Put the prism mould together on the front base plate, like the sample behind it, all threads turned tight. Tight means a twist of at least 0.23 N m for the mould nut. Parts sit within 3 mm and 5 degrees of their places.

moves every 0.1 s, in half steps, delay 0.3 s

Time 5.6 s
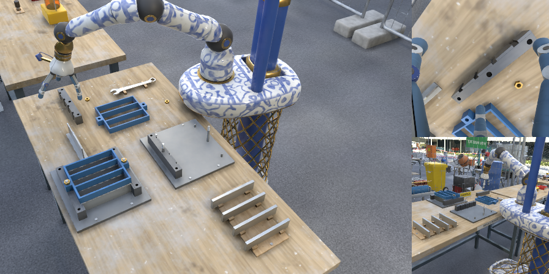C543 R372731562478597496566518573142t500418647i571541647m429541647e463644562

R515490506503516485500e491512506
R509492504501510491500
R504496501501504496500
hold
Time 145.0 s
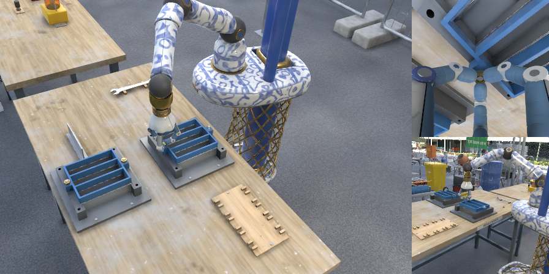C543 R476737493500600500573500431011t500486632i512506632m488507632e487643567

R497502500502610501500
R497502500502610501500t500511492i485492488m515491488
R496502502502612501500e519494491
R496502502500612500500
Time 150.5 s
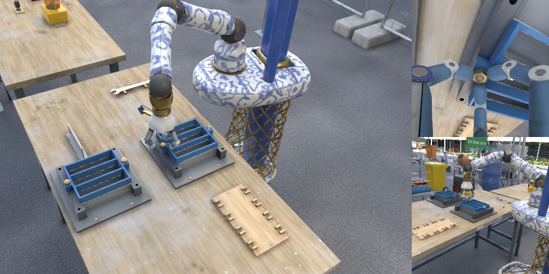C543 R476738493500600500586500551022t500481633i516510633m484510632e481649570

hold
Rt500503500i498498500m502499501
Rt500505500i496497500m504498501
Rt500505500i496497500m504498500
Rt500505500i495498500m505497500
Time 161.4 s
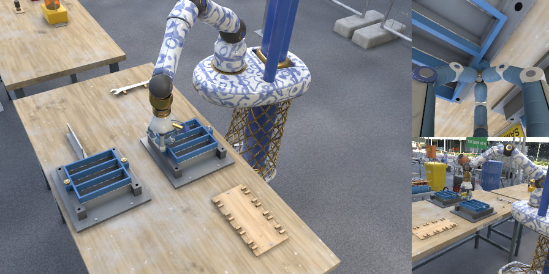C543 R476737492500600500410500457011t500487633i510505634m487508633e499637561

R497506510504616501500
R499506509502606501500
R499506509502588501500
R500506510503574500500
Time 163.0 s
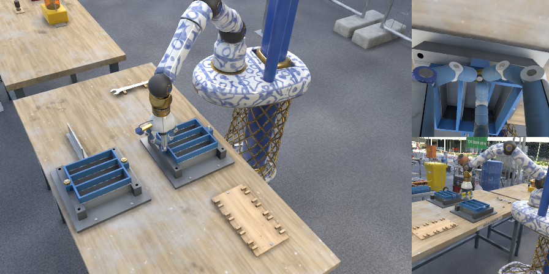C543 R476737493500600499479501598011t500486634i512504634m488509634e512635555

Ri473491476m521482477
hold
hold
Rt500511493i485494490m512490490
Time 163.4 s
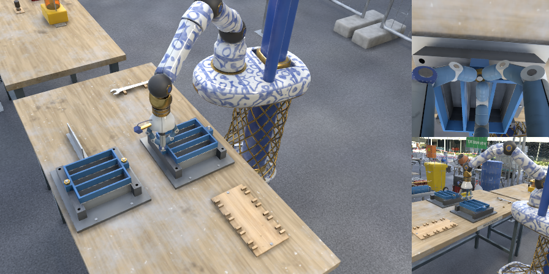C543 R476737493500600499490501599012t500486634i512504634m489510634e513635554

Rt500499500i500499500m501500500
Ri501500500m499501500
Rt500498500i502501500
Rt500498500i502502500m497502500
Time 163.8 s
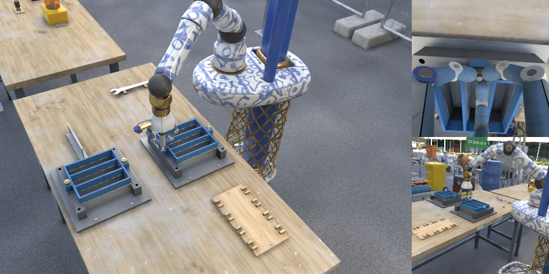C543 R476737493500600499490501599012t500486634i512504634m489509634e513635555

Rt500497500i503502500m497502500
Rt500492500i507506499m493503499
Rt500491500m493502499
Rt500495499i504505499m495501499
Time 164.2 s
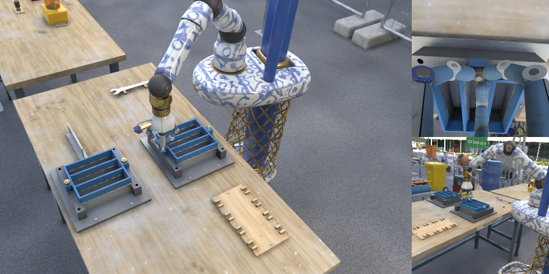C543 R476737493500600500490500600016t500483633i514505634m487510634e513635554

Rt500500499m498500500
Rm499499500
hold
Rt500501500
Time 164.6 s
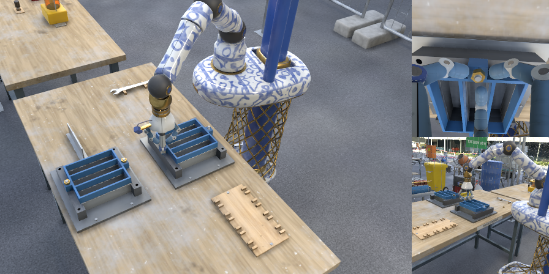C543 R476737493500600500491500600030t500475633i520511633m481512633e513635554

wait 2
R499476504499496502500
R500456514495490504500
R501466540489474509500
R499490563484456516500
R500502573483448520500
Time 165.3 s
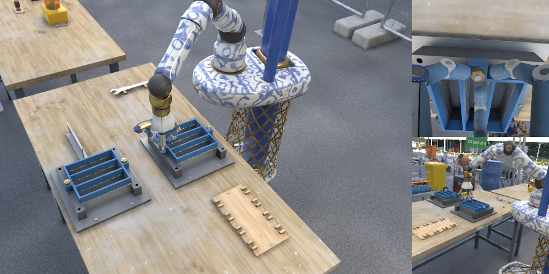C543 R476736493500600500489500599029t500477633i520511633m480511633e513634555

R498504575485446521500
R500506576488446521500
R499510578492446521500
R498512579499444522500
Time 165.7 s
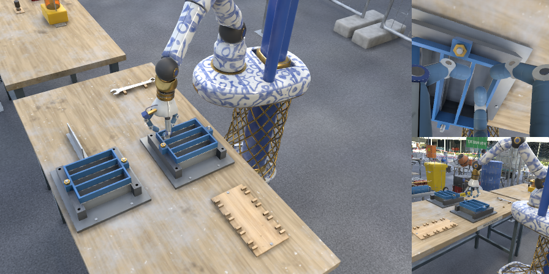C543 R476732505491599488461508592029t500477633i520511633m480511633e516621568

R498514579505444521500
R498514579509444519500
R498516582512442518500
R497518581516442516500
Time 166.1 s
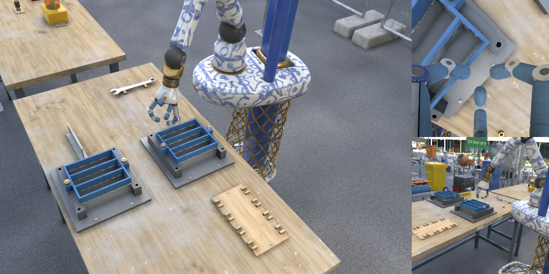C543 R475734522482595476426503567029t500477633i520511633m480511633e517613582

R497518577520444514500
R497518577520444509500
R497520577521444505500
R496522578523444502500
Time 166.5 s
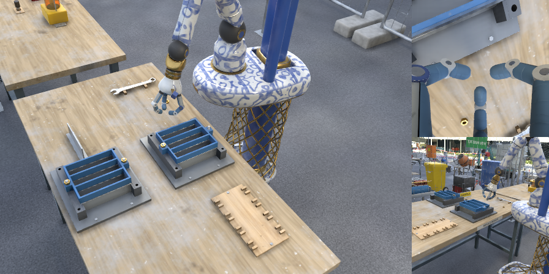C543 R475737540479595476405487528029t500477633i520511633m480511633e515610591

R497522574523446499500e461508541
R495522573521444495500e456510548
R495522573520444492500
R498522569520446489500
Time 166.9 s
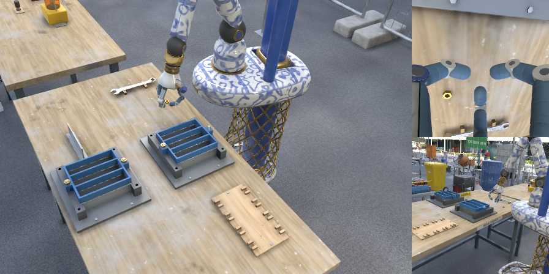C543 R474742557483597483403481483029t500477633i520511633m480511633e511610598

R497520564516450487500
R496516551513462489500
R497512532509474494500
R500506514505488496500
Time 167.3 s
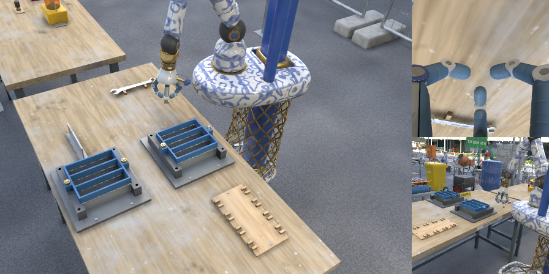C543 R474747573493600494419491442029t500477633i520511633m480511633e502613607

hold
hold
hold
R504516498500502500500
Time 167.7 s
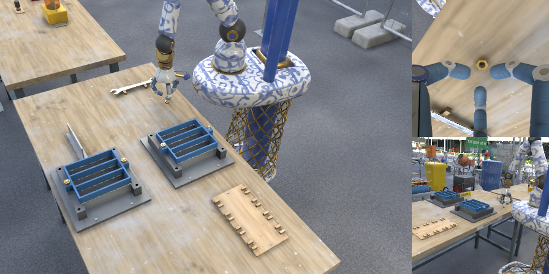C543 R474750581500600500433500426029t500477633i520511633m480511633e497615612

R506532495500504500500
R503534495
R501530498
R500518500
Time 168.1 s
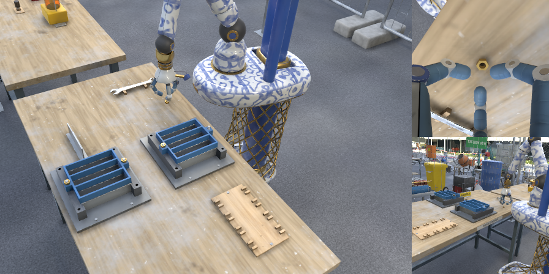C543 R474751581500600500432500427029t500477633i520511633m480511633e496616611

hold
hold
Rt500503500i497499500m503499500
Rt500508500i493496500m507496500
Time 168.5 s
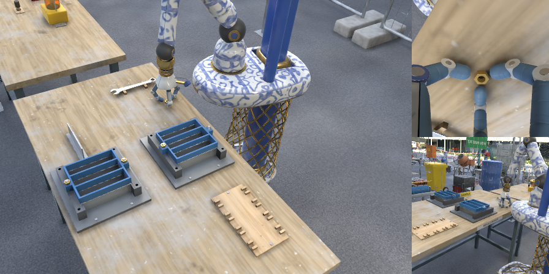C543 R474758581500600500431500427029t500477633i520511633m480511633e491620606

Rt500506500i494497500m506497500
Rt500504498i494496496m506496496
Rt500499500i498499500m502499500
Rt500503501i496498501m504498501
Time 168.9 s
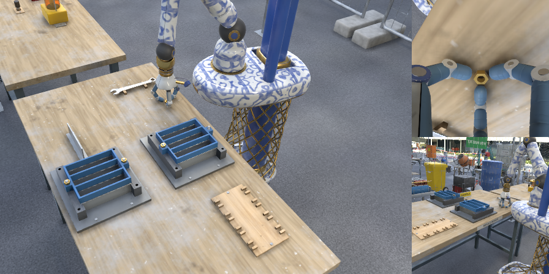C543 R474758581500600500431500427024t500480633i517510633m483510633e491620606

Rt500503501i502501502m498501502
Rt500501499i499499499m501499499
Rt500506495i490494492m510494492
Rt500512490i481489484m518489484
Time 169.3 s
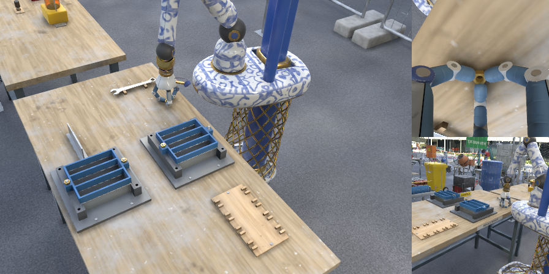C543 R474758581500600500431500427013t500484633i512507633m488507633e491619606

Rt500514490i480489483m520489483
hold
hold
R501476491499492502500t500513491i481490484m519490484
R499456477497480505500i482490484m518490484
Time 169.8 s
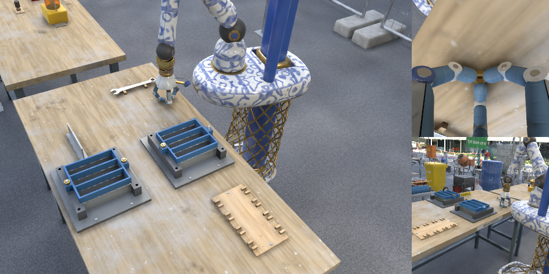C543 R474758581500600500431500427012t500486632i512506632m488507632e491620606

R499456453492458511500
R498468430488438516500t500512491i482491485m518491485
R499472418488428521500i483491486m517491486
R501472420491426523500t500511492
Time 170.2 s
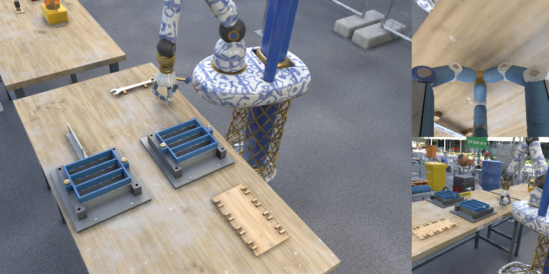C543 R474752577497600498440497420011t500486632i512506632m488507632e495617608

R507472421494426523500
R513474423497426522500
R519476428499426522500e510496485
R525476430503424520500e503500492
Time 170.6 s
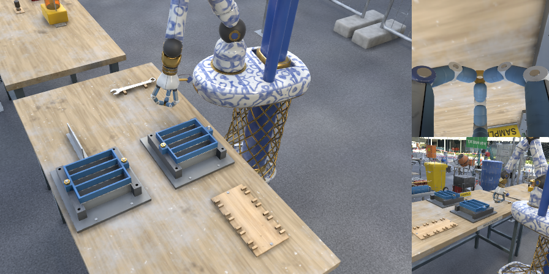C543 R474745559486598486492485401011t500486632i512506632m488507632e501613604

R529476435504426518500e500502493
R535476437506426516500
R542476441507426515500
R545478444508426513500
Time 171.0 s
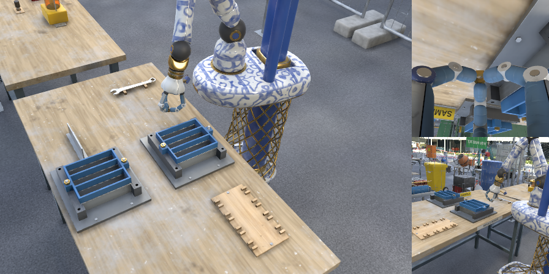C543 R479740542481596478549490414011t500486632i512506632m488507632e504613601

R546480449510426514500
R545480454512426514500
R548480460514424512500
R549480466515426510500
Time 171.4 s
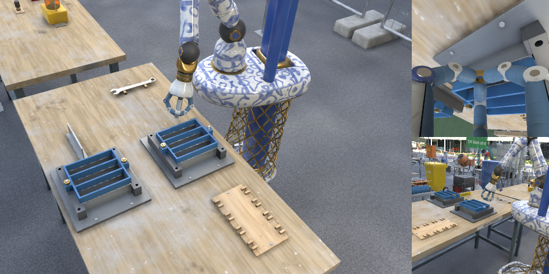C543 R488735529483595474589503454011t500486632i512506632m488507632e502614600

R551482473519426508500
R553484481523424506500
R552486488523426502500
R552486493526426498500
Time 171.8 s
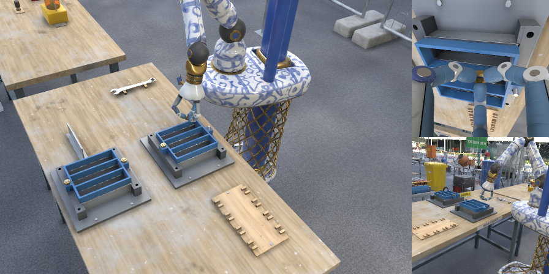C543 R499730521488597478598514510011t500486632i512506632m488507632e496618597

R550490496522428496500
R548500497521434495500e470546459
R530520499513458495500
R513538499507482497500
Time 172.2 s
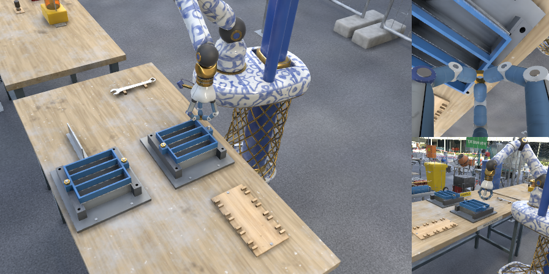C543 R511727518496600492577508564011t500486632i512506632m488507632e489625591

R504528501
hold
R499500502498500499500
hold
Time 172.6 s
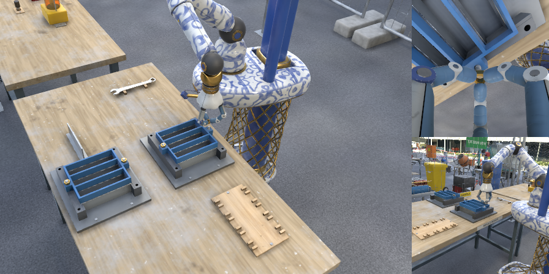C543 R517733518500600501557500582011t500486632i512506632m488507632e484634584

R500500500500500500500
Ri483492486m518492486
hold
R503504495
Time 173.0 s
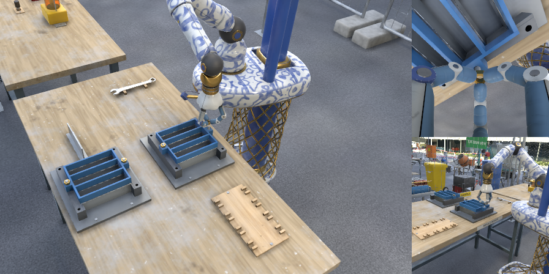C543 R517733519500600500557500582011t500486632i512506632m488507632e484634583

R507510490
R505512493
R501510498
R502508501
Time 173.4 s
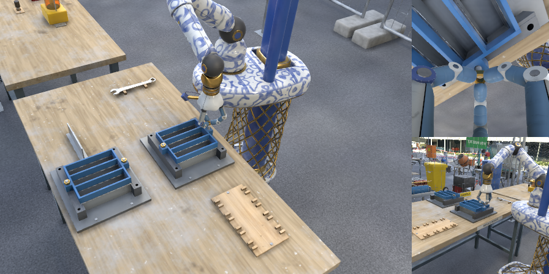C543 R517734518500600500557500582011t500486632i512507632m488507632e484634582

R502508501
R499508502
R499510502
R499512502
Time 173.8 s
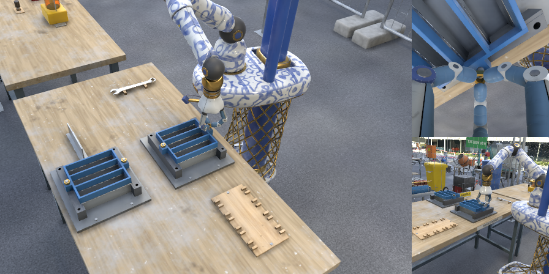C543 R518736517500600500557500582012t500486632i512507632m488507632e484636581

R499512502t500512492i481492486m519492484
R499512502m520491484
Rt500513491i480491485m521491482
hold
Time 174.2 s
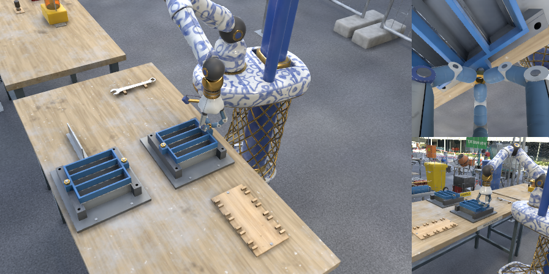C543 R518737517500600500557500582012t500486631i512507630m488507632e484636580

hold
R499512502500530500500
R500512500500564500500
R500510500500588500500t500514490i481489485m520489483
R500510500501604498500
R500510500503612500500i480489484e531478490
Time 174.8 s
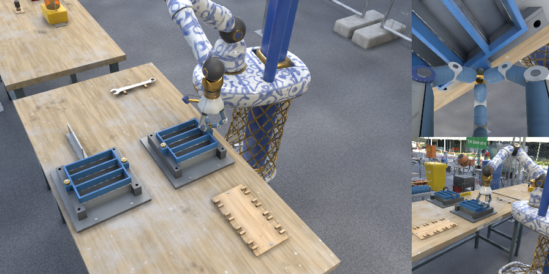C543 R518737517500600500564500577012t500486631i512507630m488507632e485635580

R500510500502614501500e533478489
R502510501502612501500
R503510500500614500500i479489483m520489483
R501510498500614500500
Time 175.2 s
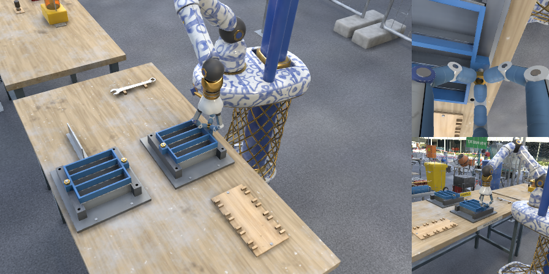C543 R518737517500600500599500513012t500485631i512506631m488507631e491629579

R500502497502614501500
R500502497502610501500
R500502497500612500500m519489484
R500502497500614500500e532488493
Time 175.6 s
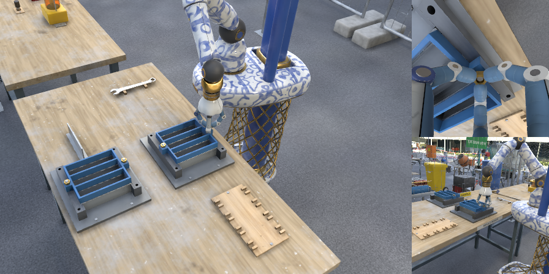C543 R517738517500600500574500433012t500485631i513506632m489507631e500623577

R500502497502614501500i480489482m518490485
R501502498502612501500
R501502498500612500500
R501502498500612500500
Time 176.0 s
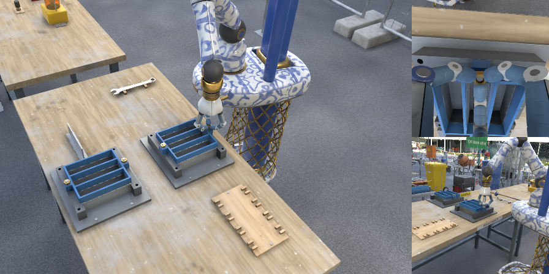C543 R517738517500600500499500400012t500485631i512506632m489507631e508620576

R501502498502610501500t500513491
R501502498502612501500
R501502498502612501500
R501502498502612501500e522496493
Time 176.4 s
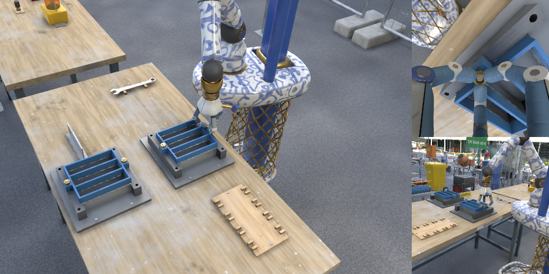C543 R517738517500600500424500434012t500485631i512506632m488507631e516617574

R501504498500612503500
R501504498499612502500
R503504500500610500500
R503504500502594501500
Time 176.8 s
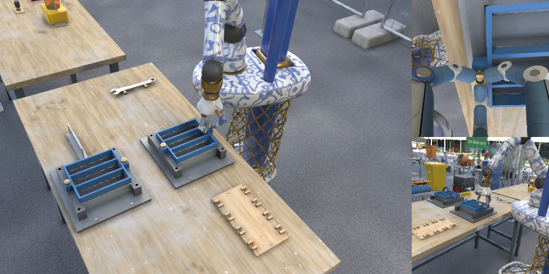C543 R517738517500600501401500514012t500485631i512506632m488507631e522616573

R501502498502576501500
R501502498500546500500
Rt500513492m518490486
hold
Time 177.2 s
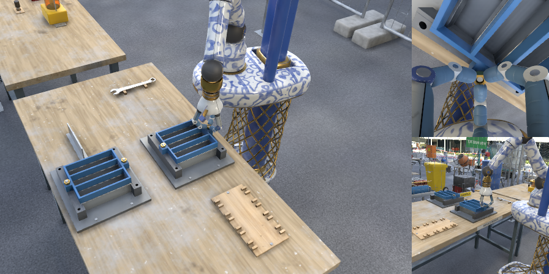C543 R517738518500600500440500580012t500486631i512506632m488507631e528615572

hold
Rt500506496i489494492m510494494
Rt500499500i499500500m501500500
Ri501500500m499500500
Rt500498500i502501500m499501500
Rt500498500i502501500m498501500
Rt500497500
Rt500499500i501501500
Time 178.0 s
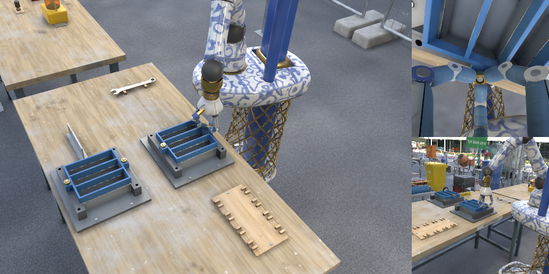C543 R517738517500600500458500591014t500485631i513507632m488507632e529615572

hold
R500498500500484500500i501501500m499501500
R500496500500454500500t500499501i501501500m498501500
R499494502500424500500i501501500
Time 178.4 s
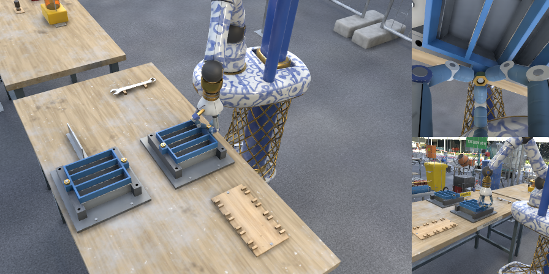C543 R517738517500600500457500590018t500482631i515508632m486508632e529615571

R499496502500404500500t500499501
R498498499498392499500m499500501
R498500499498388499500
R498500499498388499500e465506507
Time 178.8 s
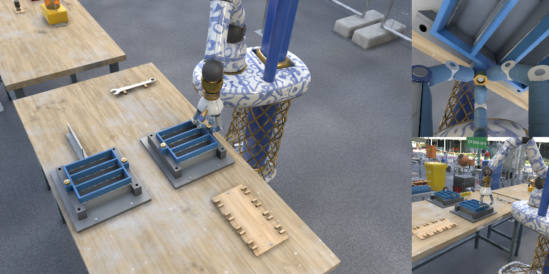C543 R517737517500600500431500572020t500482632i516509632m484509632e527615572

R500500500500390497500
R498498499500390500500
R500498500498390499500
R501500498500388497500
